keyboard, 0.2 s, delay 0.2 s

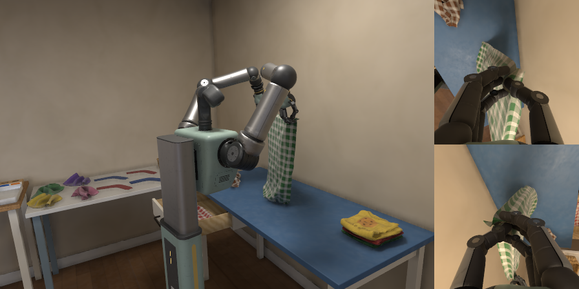R 381 200 1495, 29 92 24, -92 34 -18, 0, tips 0 0 141, 23 -3 142, 0 14 148, -23 -5 141. L 305 198 1800, 31 93 18, 91 -35 21, 0, tips 0 4 142, 23 -4 144, 0 -13 147, -23 -2 143. Base. Camera 1559, -1 21 98, 100 5 0

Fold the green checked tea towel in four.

R> d25 r16 w7 k1 q4 l3 L> d3 r16 s1 q4 l3
